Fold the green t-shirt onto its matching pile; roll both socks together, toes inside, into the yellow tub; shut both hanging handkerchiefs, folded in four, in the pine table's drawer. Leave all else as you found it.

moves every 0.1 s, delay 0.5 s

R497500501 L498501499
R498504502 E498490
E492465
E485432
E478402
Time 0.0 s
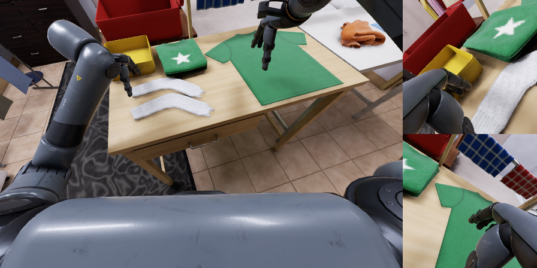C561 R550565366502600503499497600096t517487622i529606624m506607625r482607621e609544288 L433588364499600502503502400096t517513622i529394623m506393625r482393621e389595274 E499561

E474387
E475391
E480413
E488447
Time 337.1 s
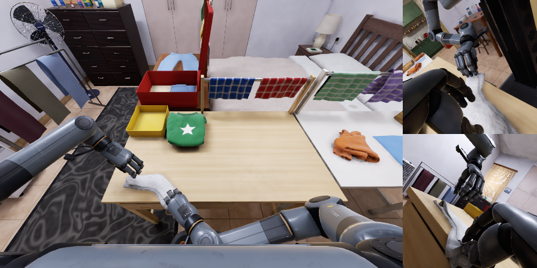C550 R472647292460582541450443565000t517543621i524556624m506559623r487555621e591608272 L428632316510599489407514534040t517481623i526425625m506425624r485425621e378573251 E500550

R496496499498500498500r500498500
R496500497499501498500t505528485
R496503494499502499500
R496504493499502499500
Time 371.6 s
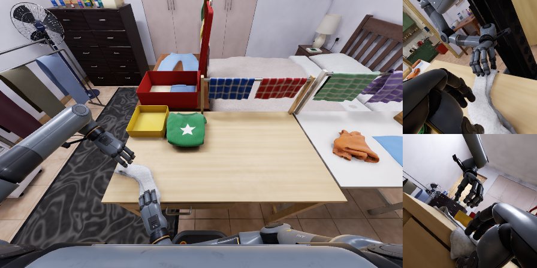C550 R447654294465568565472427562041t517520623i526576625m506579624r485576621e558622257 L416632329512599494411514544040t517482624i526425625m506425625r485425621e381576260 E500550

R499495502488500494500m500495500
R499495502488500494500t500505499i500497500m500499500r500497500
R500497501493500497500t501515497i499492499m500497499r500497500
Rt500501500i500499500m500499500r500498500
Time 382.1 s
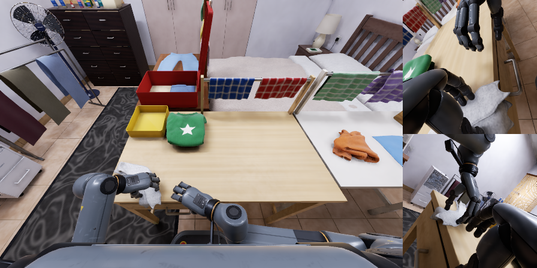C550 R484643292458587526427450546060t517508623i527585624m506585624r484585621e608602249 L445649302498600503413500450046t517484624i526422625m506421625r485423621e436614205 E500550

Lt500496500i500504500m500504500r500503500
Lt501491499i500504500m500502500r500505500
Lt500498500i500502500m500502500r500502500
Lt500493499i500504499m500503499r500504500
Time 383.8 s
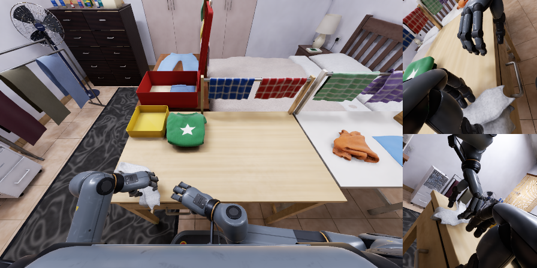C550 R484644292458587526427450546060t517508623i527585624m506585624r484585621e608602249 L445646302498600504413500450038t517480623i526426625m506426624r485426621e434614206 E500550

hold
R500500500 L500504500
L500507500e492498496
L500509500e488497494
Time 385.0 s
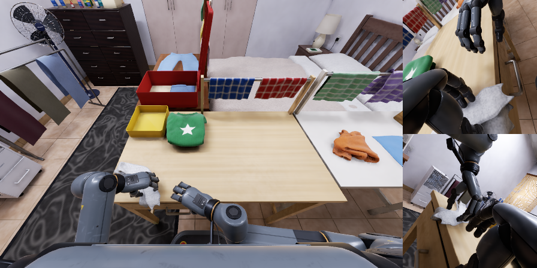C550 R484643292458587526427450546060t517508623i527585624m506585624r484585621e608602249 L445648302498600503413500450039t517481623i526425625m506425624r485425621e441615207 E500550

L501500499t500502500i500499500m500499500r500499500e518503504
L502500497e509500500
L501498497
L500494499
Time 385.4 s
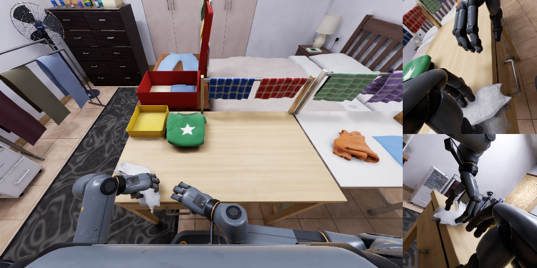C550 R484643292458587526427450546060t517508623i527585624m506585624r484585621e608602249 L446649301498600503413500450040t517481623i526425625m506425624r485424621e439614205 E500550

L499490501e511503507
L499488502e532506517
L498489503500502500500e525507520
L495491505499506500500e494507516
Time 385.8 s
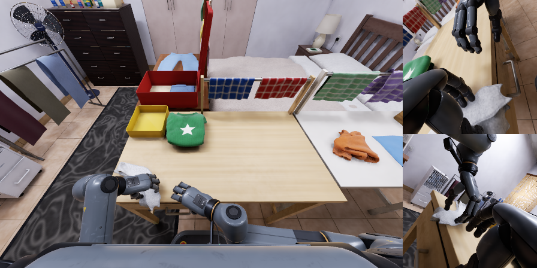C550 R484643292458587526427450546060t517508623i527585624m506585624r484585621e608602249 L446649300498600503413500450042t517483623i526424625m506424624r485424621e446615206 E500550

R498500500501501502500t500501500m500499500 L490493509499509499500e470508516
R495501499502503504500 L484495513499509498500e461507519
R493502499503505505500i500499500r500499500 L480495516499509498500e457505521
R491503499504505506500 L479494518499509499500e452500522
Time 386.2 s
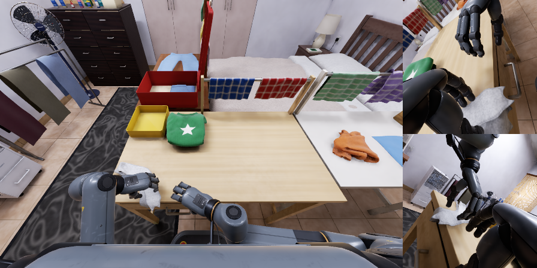C550 R484644292458587526427450546060t517508623i527585624m506585624r484585621e608602249 L446646300499600504413501450043t517483623i526424625m506424625r485424621e453617209 E500550

R488505499504505506500t500501500m500499500r500498500 L479495518499509499500e453496521
R485506499504506506500i500499500r500499500e474515465 L480496518500509498500e459494521
R483506499504506506500t500502500i500499500m500499500r500499500e477512479 L481495516500510498500e463492521
R482507499504505506500t500501500e482510497 L482494515500512498500e464489522
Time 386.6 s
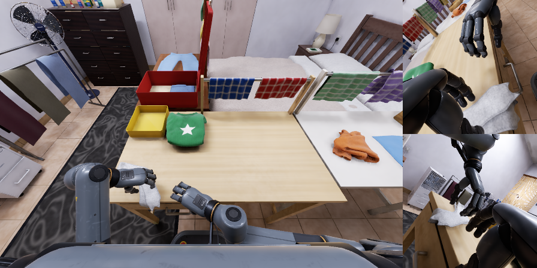C550 R484644292456585528429448547059t517509623i527585624m506584624r484585621e607604245 L442642304500600503408501460043t517483623i526424625m506424625r485424621e444620217 E500550

R481507499503505506500t500503500i500498500r500499500e486509511 L484493515500514497500e465486523
R481507498503505506500t500501500i500499500m500499500e487509516 L484493515500515497500e467484524
R481506498504505506500t500503500i500499500r500499500e486509514 L483493514500514498500e469482524
R482506498504505506500t500500501m500499500r500499500 L484493514500514497500e472481524
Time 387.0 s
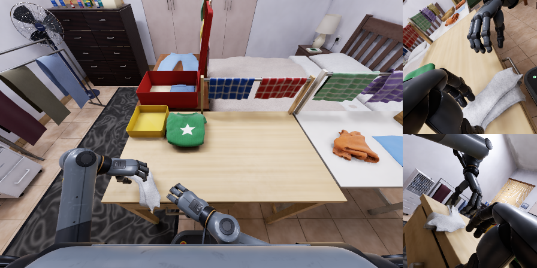C550 R478645292451579537438439549057t517510623i527584624m506584624r484584621e597611229 L433640312503600501404503474043t517483623i526424625m506424625r485424621e424619227 E500550

R483505498504505505500t500504500i500495500m500495500r500495500 L485492513500514497500e475480524
R483505498503506503500t500508500m500498500 L487493511500514497500e478479522
R482504499503506502500t500501500i500498500m500499500r500498500 L490495508500514497500e481480519
R482504498503506502500t500504500i500495500m500495500r500495500 L493497506500514498500e483481517
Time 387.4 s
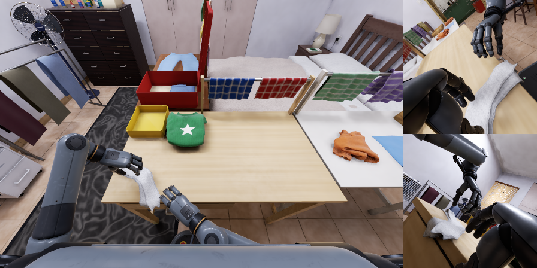C550 R470649292448573545448431551054t517512623i527582625m506583624r484583621e590615231 L426637319507600500400507494043t517483623i526424625m506424625r485424621e408613237 E500550

R485504499503507502500t500503500m500493500 L496498503500511498500e488486513
R489503499503507502500i500495500m500495500r500495500 L498499501500505499500
R493501499501505501500t500504500i500495500m500495500r500495500
R496498499497502498500t500504500i500496500m500495500r500495500
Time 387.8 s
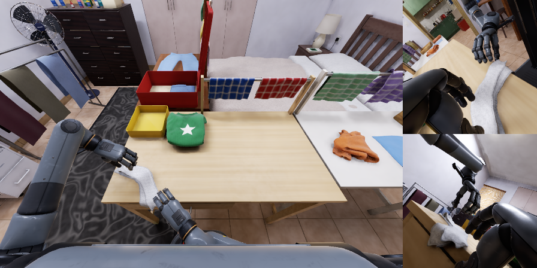C550 R462651291447566554458425551047t517516624i526578625m506580624r485579621e582619233 L419634324511599498402511516043t517483623i526424625m506424625r485424621e397604247 E500550

R499496501494501496500t500504500i500496500m500495500r500495500
R499495501492500495500t500504500i500496500m500495500r500495500
R499496501491500494500t500504500i500496500m500495500r500495500
R499496501490500493500t500504500i500496500m500495500r500496500
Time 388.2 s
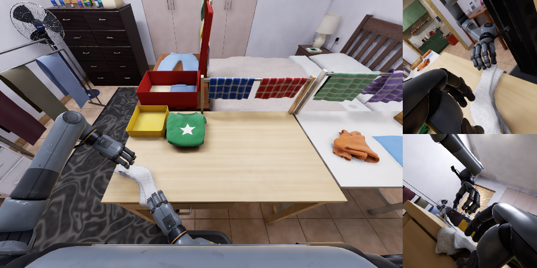C550 R456652291451561562465421551038t517519624i526574625m506574624r485574621e572621232 L417632326513599496406514531043t517483623i526424625m506424625r485424621e392598253 E500550

R499496501492500495500t500505500i500497500m500497500
R500498501496500498500t500507498i500496499m500498499r500496500e497499497
R501499500499500499500t501520494i499489497m500494498r501494500e508504519
Rt502526490i499485495m500492497e512505527
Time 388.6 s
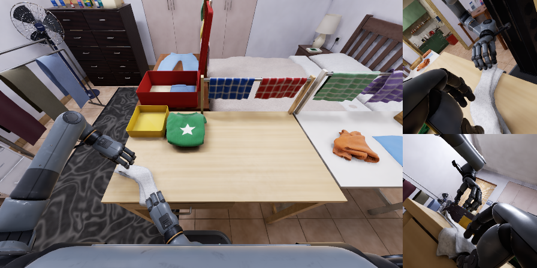C550 R455651291456568558463427558028t517524624i525568625m506568625r486568621e569621225 L417632326513599496406514531043t517483623i526424625m506424625r485424621e392598253 E500550

R500500501498500499500t503523490i499487495m500492497e507504520
R499499501493500495500t502514494i499490497r500497500e494500497
R498496501489500492500t502511496i499491497m500497499
R498496500490500493500t502509497i499492498m500497500r500497500
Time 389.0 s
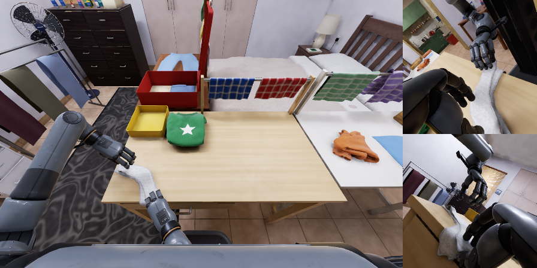C550 R455651292461577550458437565017t517530623i525564624m506563624r486563621e565619217 L417632326513599496406514531043t517483623i526424625m506424625r485424621e393598253 E500550

R499497501491500494500t501507498
R500498502492500494500t501504499i499493498m500497500r500498500
R499498501493500495500t501501500i500495499m500498500r500498500
R499498499496500497500t500499501i500497499m500499500r500498500
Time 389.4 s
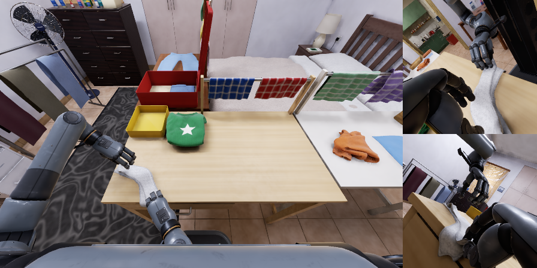C550 R455650292463581546456441568000t517544619i524557623m506557622r486558621e566621222 L417633326513599496406514531043t517483623i526424625m506424625r485424621e392598252 E500550

Rt500497502i500498500m500500501
Rt500496502i500499500r500499500
Rr500499500
Rr500498500
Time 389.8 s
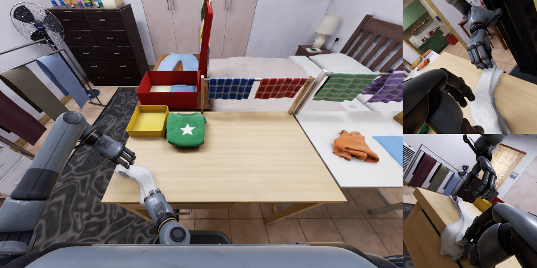C550 R455650292471590534451456576000t517543620i524557624m506556623r487555621e560620218 L417633326513599496406514531043t517483623i526424625m506424625r485424621e392598253 E500550

Rt500499500
Rt500499500
Rt500498500
Ri500501500
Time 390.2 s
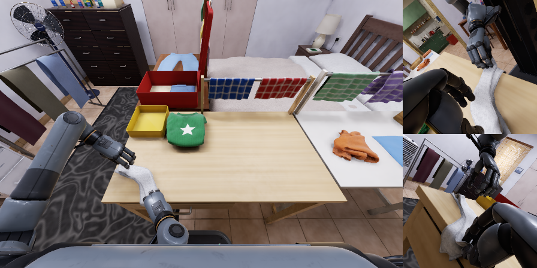C550 R455649292474592530450460577000t517539622i524556624m506556624r487553621e559620218 L417633326513599496406514531043t517483623i526424625m506424625r485424621e392598253 E500550

R500499500t501507498i500496499m500497499
R500497500t502519493i499490496m500494497
R499496500t504529486i499484493m500491496
Rt504528486i499484493
hold
Ri499483492m500492496r500499500
R500498500501500501500t504527486i499482492
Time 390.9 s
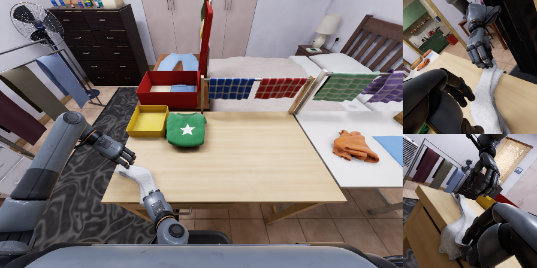C550 R455649292474592530450460577001t517538622i524555624m506555624r487551621e558620218 L417633326513599496406514531043t517483623i526424625m506424625r485424621e392598253 E500550

R499494501503501502500m500491496
R497489502504501502500
R496486502504501502500
R495484503504502503500t505528486r500499500
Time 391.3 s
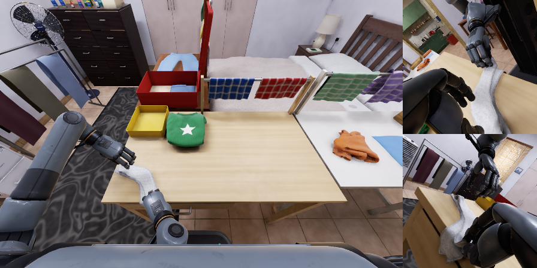C550 R454648292474592530450460577000t517542622i524555624m506554624r487551621e558620218 L417633326513599496406514531043t517483623i526424625m506424625r485424621e392598253 E500550

R495483503504502503500
R495483503504501502500
R496484502504501502500i498481492
R496486502504501503500m500490496
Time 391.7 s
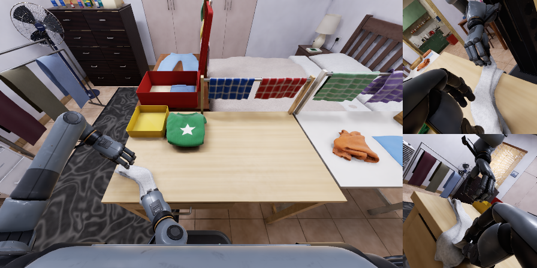C550 R453645292472589535452456576000t517542622i524555624m506553624r487550621e558620217 L417633326513599496406514531043t517483623i526424625m506424625r485424621e392598253 E500550

R496488502504501503500
R498492501t505529485i498481491r500499500
R499497500501501501500m500490495
R500500500
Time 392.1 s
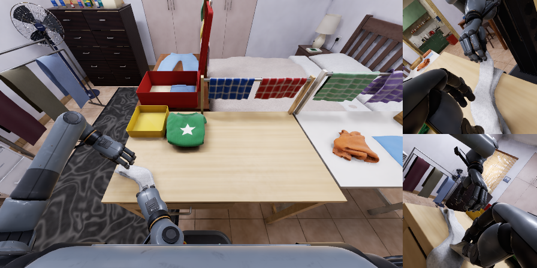C550 R451637294470586541455449574000t517542622i524555624m506554624r487549621e556620217 L417633326513599496406514531043t517483623i526424625m506424625r485424621e392598253 E500550

hold
hold
hold
hold
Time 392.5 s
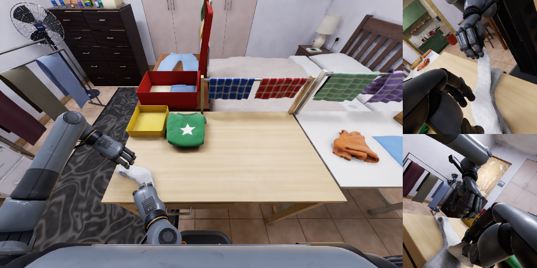C550 R450633295467583545458445572000t517542622i524555624m506553624r487549621e555620217 L417633326513599496406514531043t517483623i526424625m506424625r485424621e392598253 E500550

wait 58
L501503499500501504500e494493499
L503507498500502509500i500499500m500499500r500499500e488487497
L505511496501502510500e487485496
L506514495501501510500t500501500e489486496
L506515495500501510500e494491498
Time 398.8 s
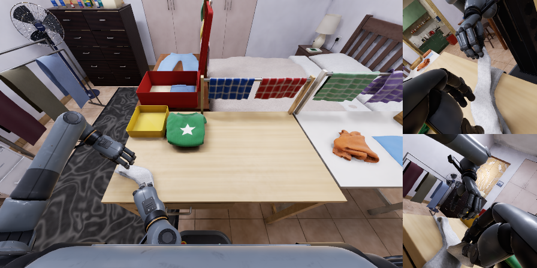C550 R450633295467583545459444572000t517542622i524555624m506553624r487548621e555620217 L417633326513599496406514531043t517483623i526424625m506424625r485424621e392598253 E500550

L506515496500502510500t500502500i500498500m500498500r500498500
L506516497502501509500
L505516498503500508500t500502500i500498500m500498500r500497500
L504514498503500507500
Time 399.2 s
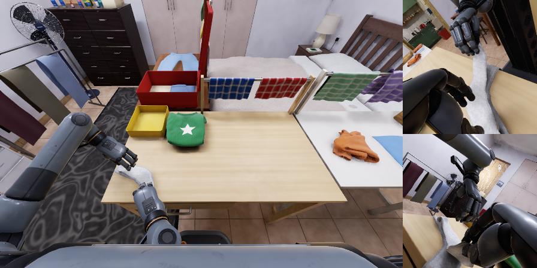C550 R450633295467583545459444572000t517542622i524555624m506553624r487548621e555620217 L418635325503600496406504533044t517483623i526423625m506423625r485423621e388593252 E500550

L503510499503500507500i500499500r500499500
R499500501 L501506501
R499500503 L500502503
R499500505 L499501505m500499500
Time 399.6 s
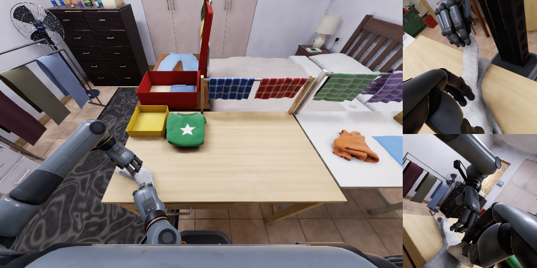C550 R450633295467583545459444572000t517542622i524555624m506553624r487548621e555620217 L420643324487599497407489534047t517485623i526422625m506421625r485421621e387592251 E500550

R498500506 L499500507
R497500507 L499500507500499500500
R497499507 L499501507
R497499505 L499501506
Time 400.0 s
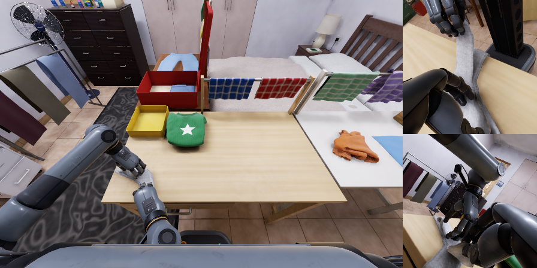C550 R450633295467583545459444572000t517542622i524555624m506553624r487548621e555620217 L421647324478598500408479533049t517486623i527421625m506421624r484420621e387592251 E500550

R496500503 L498499505500499500500m500499501
R496501501500501499500 L498496503499499498500
R495500499500503500500 L498492501499500495500
R494500497500504500500 L497489500498500494500
